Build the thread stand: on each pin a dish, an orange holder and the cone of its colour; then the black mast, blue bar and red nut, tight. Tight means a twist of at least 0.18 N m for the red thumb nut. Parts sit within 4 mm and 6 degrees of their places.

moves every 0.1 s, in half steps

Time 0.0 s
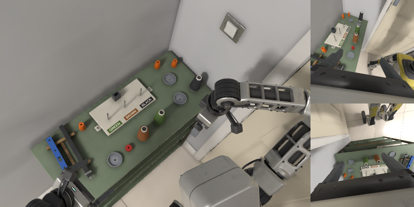C565 R565714331500600500432500427110e636663323 L482726288557562554571496430110e453739204

hold
B500500505
B500500516
B500500532
L499500499 B500500547
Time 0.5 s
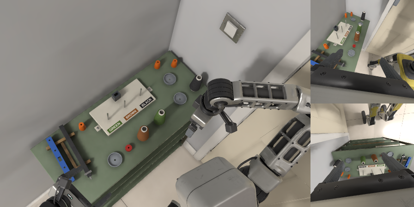C565 R558714331500600500437500423110e632663326 L479726283553562558576496435110e454739198

R497500500 B500500559
L499500499 B500500566
R499500499 L499500499 B500500570
B500500569
B500500565
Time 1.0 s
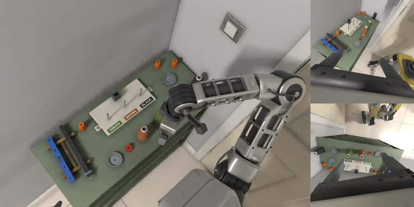C565 R533714325500600500458500409110e607662338 L468726258537562569589496455110e465739171

B500500556
B500500543
L501500501 B500500528
R501500501 B500500513
R503500503 L502500504
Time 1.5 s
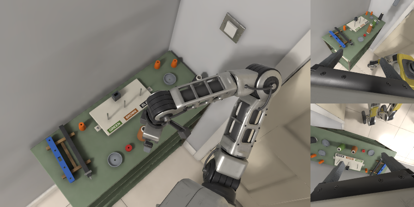C565 R522714320500600500469500405110e591662343 L465726246529562573594496466110e475739157

hold
L500500500
hold
hold
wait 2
R499502501500502500500
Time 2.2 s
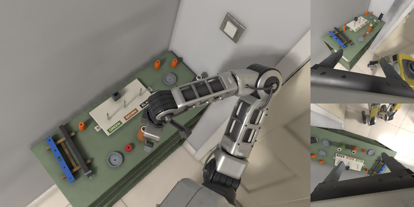C565 R523714321500600500469500405110e591663343 L466726247529562573594496466110e474739158

R496504504499508501500
R490508510497516506500e502518513
R485514513495522509500e504530523
R479520519492530512500e504538525
R474524522489540514500e505546530
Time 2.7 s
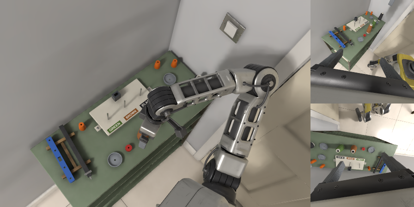C565 R520717323494600496453494412110e592668347 L466726247529562573594496466110e474739158

R470530524486548515500e505556532
R467536524481554515500e504566534
R463542525478560515500e504576534
R458544524475564515500e501582531
R458550521471568514500e499592527
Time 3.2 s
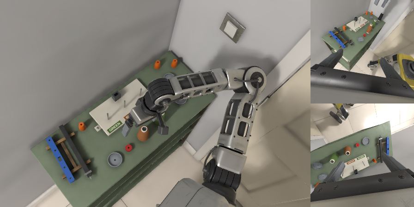C565 R510727330476596486418472450110e592687356 L466726247529562573594496466110e474739158

R454554517466570512500e498598523
R454556511462570511500e499598516
R453556506459570508500e495600509
R452554499458568507500e487602502
R453554494455564504500e489600495
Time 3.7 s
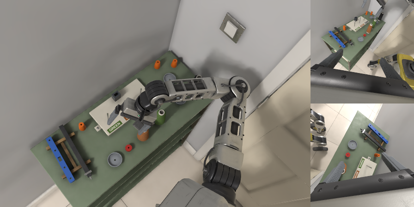C565 R498742333455586476411459521110e591713359 L466726247529562573594496466110e474739158

R454550490453562503500e491592489
R457548484455558501500e488590483
R460542481456552500500e489582479
R464534480458544501500e489572476
R470530480462538500500e492562476
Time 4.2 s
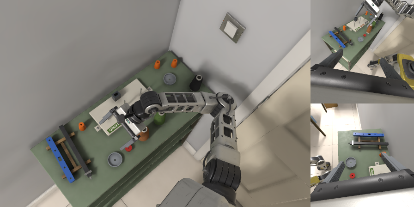C565 R486754328439573469437479574110e588736354 L466726247529562573594496466110e474738158

R474526481467534500500e491552478
R478520482473528499500e494542480
R484514485479520499500e494532483
R488508489484512499500
R494506495492506500500
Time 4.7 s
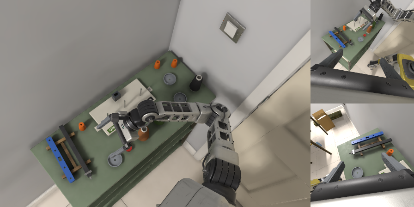C565 R481759324432566467456499590110e586747349 L466726247529562573594496466110e474738158

hold
R500500500
hold
hold
R510524490500500500472
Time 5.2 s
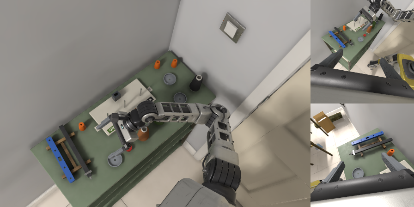C565 R481760324432565467456500590110e586747349 L466726247529562573594496466110e474739158

R519552477
R529576467
R531586464
R527576468
R521556478
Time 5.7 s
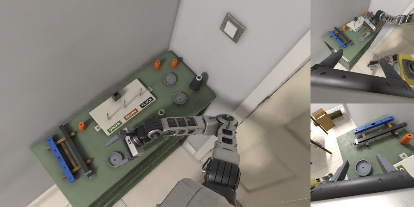C565 R488779316432565467456500590082e596753342 L466726247529562573594496466110e474739158

R511532488
R504512496
hold
hold
R500518500501500499500
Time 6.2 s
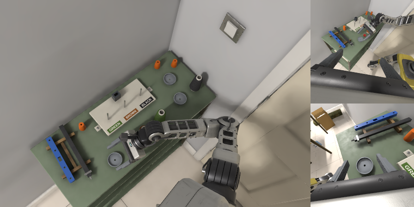C565 R489782315432565467456500590082e597754340 L466726247529562573594496466110e474739158

R500538500
R500542500
R500534500
R501520501
hold
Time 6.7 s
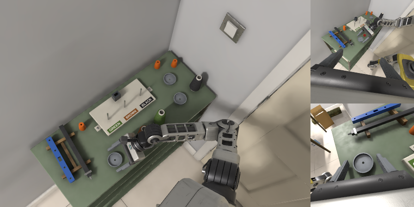C565 R489791315432566467456500590082e598757338 L466726247529562573594496466110e474739158

hold
hold
R500498500500500500468
hold
hold
hold
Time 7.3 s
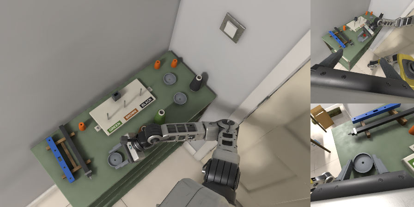C565 R489790315432566467456500590058e598757338 L466726247529562573594496466110e474739158

R497488509500502500500
R494464521500510500500
R489448544500520500500
R484446567500530500500
R481448581500536500500
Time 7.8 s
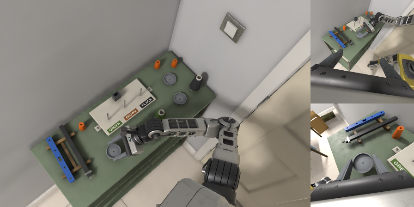C565 R487781324428566477469500595058e597755340 L466726247529562573594496466110e474739158

R480452586500538500500
R482454587500538500500
R482456587500538500500
R483456585500538500500
R483456585501538501500
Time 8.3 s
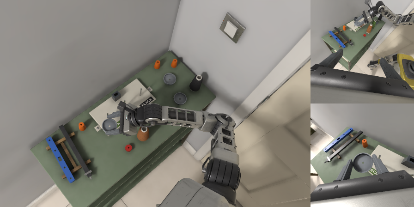C565 R482768347425566503504501600058e592754343 L466726247529562573594496466110e474739158

R487472573501532501500
R490502548500522500500
R494518527500512500500
R498512511
hold
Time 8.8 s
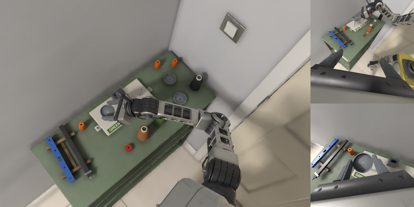C565 R479767359426566517522500598058e588754343 L466726247529562573594496466110e474739158

hold
R499510499
R497518497
R499522499
R500524500
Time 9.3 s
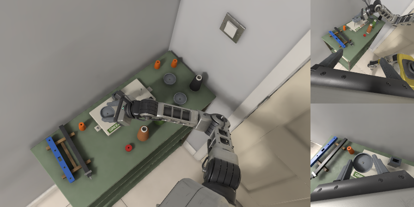C565 R479771359426566516522500598058e588756342 L466726247529562573594496466110e474739158

R500536500
R500548500
R500556500500502500500
R500558500
R500546500
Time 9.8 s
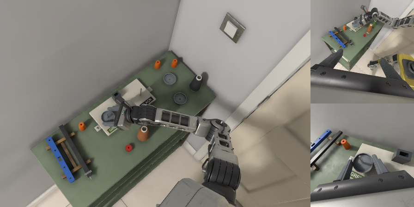C565 R479784359427566517523500597058e590760338 L466726247529562573594496466110e474739158

R501530499
R501514499
R500504500
hold
hold
R500502500500500500524
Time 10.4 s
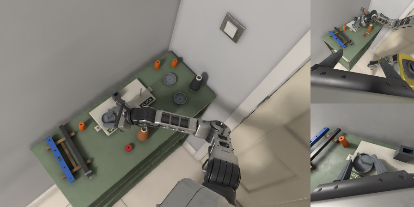C565 R479787359426566517523500597061e590761337 L466726247529562573594496466110e474739158

hold
hold
hold
R504484496
R511460488
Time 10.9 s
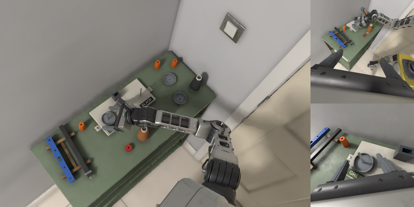C565 R480785358426565517523500597082e590761337 L466726247529562573594496466110e474739158

R518434481
R526414475
R545414484500506500500
R569428502500514500500
R588452523500520500500
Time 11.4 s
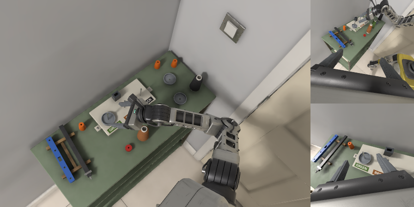C565 R493765355427565522529500596082e598756339 L466726247529562573594496466110e474739158

R599474538500524500500
R602494546500528500500
R602506552500528500500
R604512556500528500500
R602514558500530500500
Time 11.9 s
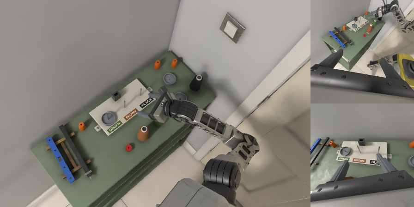C565 R520764368435565539552500586082e615758324 L466726247529562573594496466110e474739158

R602516558500530500500
R602516558501530501500
R602516555501528501500
R602516555500528500500
R595528551501528499500
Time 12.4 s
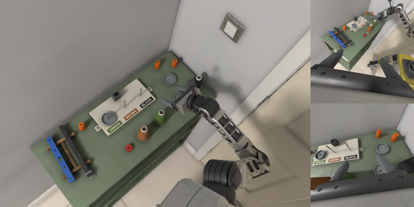C565 R547768383447564555572500569082e624759307 L466726247529562573594496466110e474739158

R585550544501524499500
R560562532500518500500
R533562517
R511546505
hold
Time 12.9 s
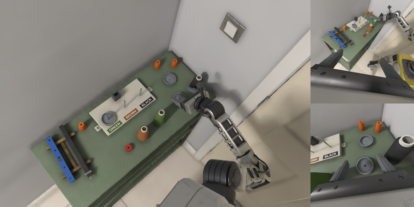C565 R559782389453564561579500561082e624761297 L466726247529562573594496466110e474739158

R499504499
hold
hold
R501518501501502501500
R503538503
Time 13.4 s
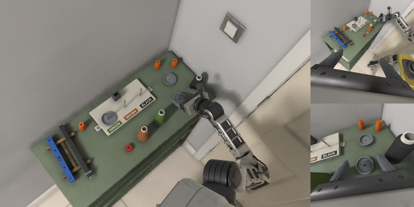C565 R559785389453564561580500560082e624762296 L466726247529562573594496466110e474739158

R501544501
R500534500
R500520500
hold
hold
hold
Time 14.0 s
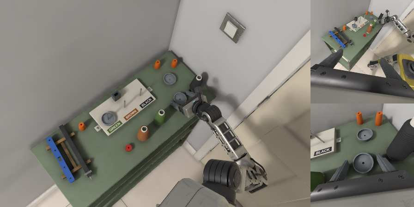C565 R559791389453564561580500560082e622764294 L466726247529562573594496466110e474739158

R500500500500500500468
hold
hold
hold
R496486499
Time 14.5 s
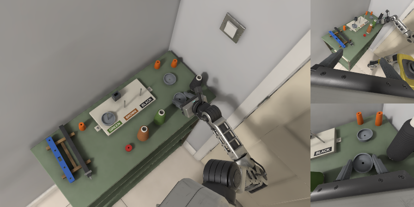C565 R558791389453564561580500560058e622764294 L466726247529562573594496466110e474739158

R486462498500496500500
R462442491500490500500
R433438484500484500500
R412442480500480500500
R400452478500478500500e478496570
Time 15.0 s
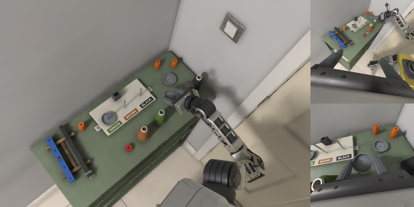C565 R543776385446564555571500570058e621763304 L466726247529562573594496466110e474739158

R396462476500476500500
R394468475500476500500
R393468474500476500500
R393470474500474500500
R394472475500474500500
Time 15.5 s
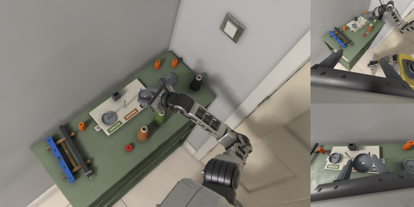C565 R514767379435564542554500584058e610761324 L466726247529562573594496466110e474739158

R394476475500476500500
R409488477500480500500
R436508484499484501500
R463518490499490501500
hold
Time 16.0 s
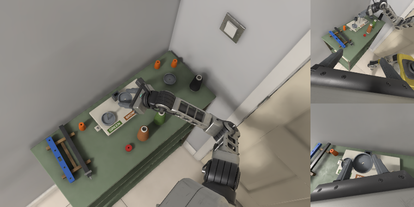C565 R496767374430564531541500591058e598759336 L466726247529562573594496466110e474739158

hold
hold
hold
R500510500
R500520500501500501500
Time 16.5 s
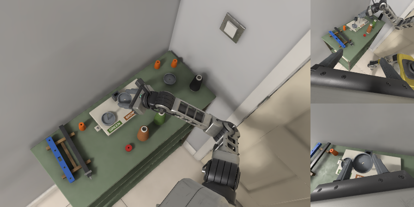C565 R496769374430564532541500591058e598759336 L466726247529562573594496466110e474739158

R500522500
R500522500
R500534500
R500550500
R500558500
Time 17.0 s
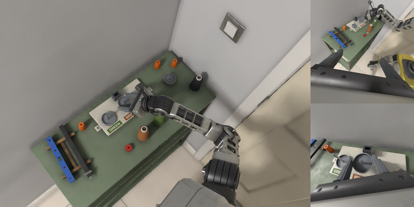C565 R496779374430563532541500591058e599762332 L466726247529562573594496466110e474739158

R500558500
R500546500
R501530499
R500514500
R500504500
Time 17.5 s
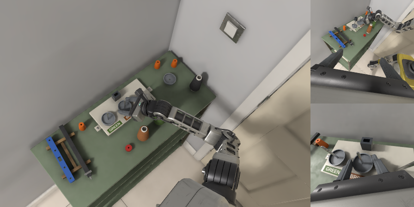C565 R496787374429563532541500591058e600765328 L466726247529562573594496466110e474739158

hold
hold
R500502500500500500524
hold
hold
hold
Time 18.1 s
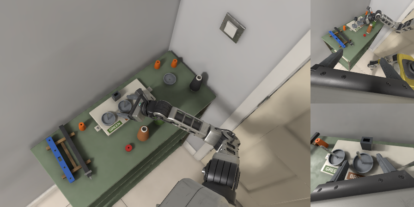C565 R496788374429563532541500591082e600765328 L466726247529562573594496466110e474739158

R505486494
R514464485
R525440474
R534422466
R549430489499510499500
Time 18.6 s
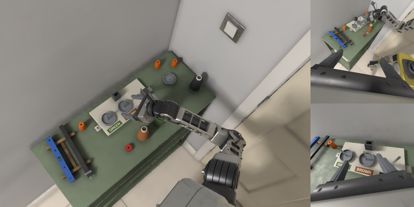C565 R502774369430563533542500591082e604762328 L466726247529562573594496466110e474739158

R568460533499524499500
R579488568497532497500
R579506582497534497500
R578514587498536496500
R578516587500536497500e511498491
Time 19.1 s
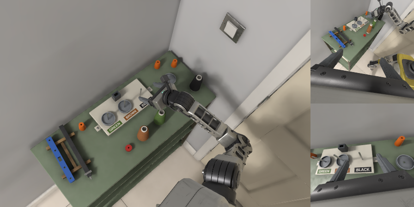C565 R523772388444566550567500574082e610762323 L466726247529562573594496466110e474739158

R578514584499536499500
R578514584499536499500
R578516584497536497500
R578516584497536497500
R563522567499530499500
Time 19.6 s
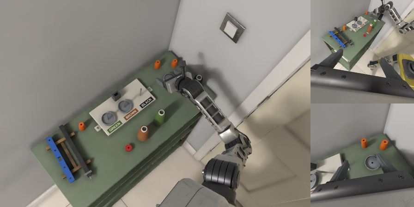C565 R544777410464568564587501549082e610762324 L466726247529562573594496466110e474739158

R541536541499518499500
R519534518501508499500
R506518505
hold
hold
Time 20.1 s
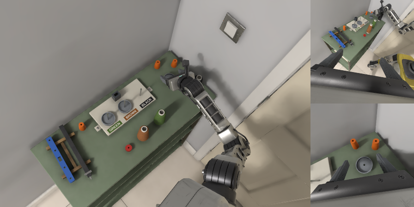C565 R548782414468568566590500544082e609763323 L466726247529562573594496466110e474739158

R497518500
R497538500
R500542500
R500532500
R500518500
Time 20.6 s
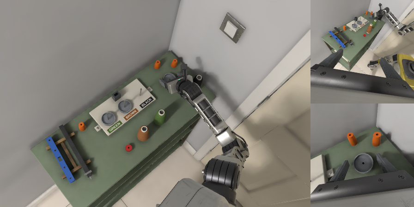C565 R547790414468568566590500544082e608765321 L466726247529562573594496466110e474739158

R500508500497500500500
hold
hold
R500500500500500500468
hold
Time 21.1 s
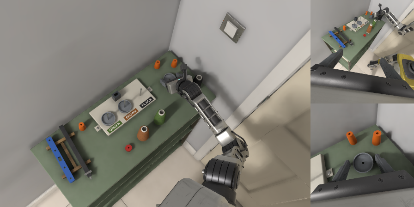C565 R547791414468569565590500544059e608765321 L466726247529562573594496466110e474739158

hold
hold
R499496499
R488480492500494500500
R477460484500486500490
R462452473500476500500
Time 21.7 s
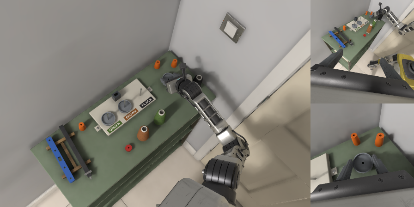C565 R545786412465569564588500548057e609763322 L466726247529562573594496466110e474739158

R449452466500468500500
R444454464500466500500
R445458462500466500500
R444460461501464501500
R445462459501464501500
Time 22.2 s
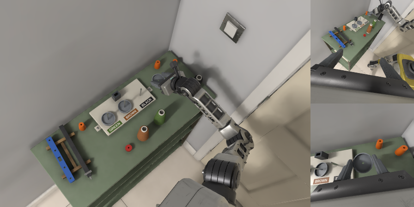C565 R530774402447568550569500572057e611758328 L466726247529562573594496466110e474739158

R446464461500464500500
R446466461500466500500
R446468461500466500500
R448474462500466500500
R461492472500474500500
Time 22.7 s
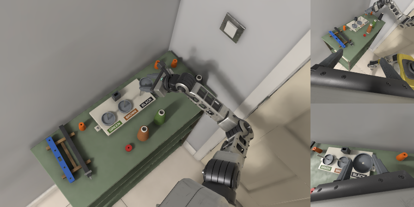C565 R516766392434568531542500591057e609752336 L466726247529562573594496466110e474739158

R474510481500484500500
R487514491499492501500
hold
hold
hold
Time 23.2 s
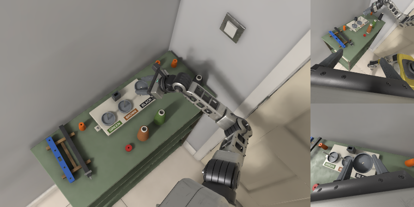C565 R512767389431568526535500594057e608752337 L466726247529562573594496466110e474739158

R500508500
R500518500
R500522500
R500524500
R500536500
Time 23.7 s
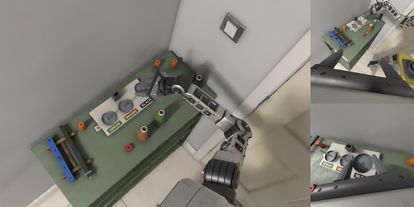C565 R512773389431568526535500594057e608753336 L466726247529562573594496466110e474739158

R501548501
R501556501
R500556500
R499544499
R500530500
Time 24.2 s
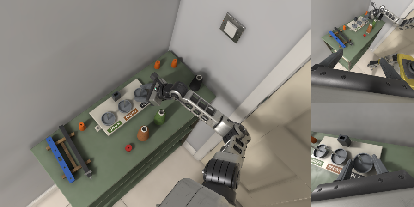C565 R512786389431568526535500594057e607757332 L466726247529562573594496466110e474739158

R500514500
hold
hold
R501500499499500499525
hold
R501500501
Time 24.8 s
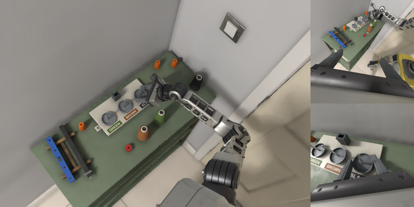C565 R512787389432568525535501594057e607757332 L466726247529562573594496466110e474739158

hold
R500500500
hold
hold
hold
R501496499
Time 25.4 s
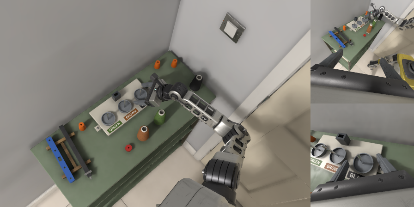C565 R512787389432568525535501594082e607757332 L466726247529562573594496466110e474739158

R508478491
R518458481
R527434471
R532424472501502501500
R533440506503512503500
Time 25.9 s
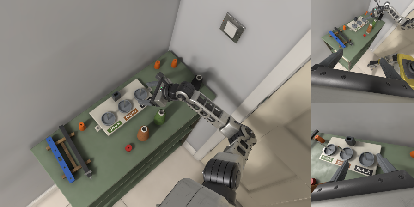C565 R518774384432568526536500593082e613755330 L466726247529562573594496466110e474739158

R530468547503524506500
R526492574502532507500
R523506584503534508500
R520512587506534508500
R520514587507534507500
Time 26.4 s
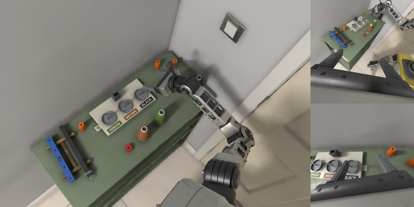C565 R525771402437563546560501580082e610757330 L466726247529562573594496466110e474739158

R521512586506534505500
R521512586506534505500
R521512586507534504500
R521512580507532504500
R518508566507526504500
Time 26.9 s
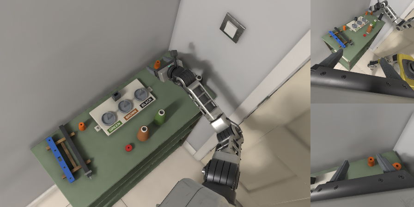C565 R531775425452557567581500558082e601760333 L466726247529562573594496466110e474739158

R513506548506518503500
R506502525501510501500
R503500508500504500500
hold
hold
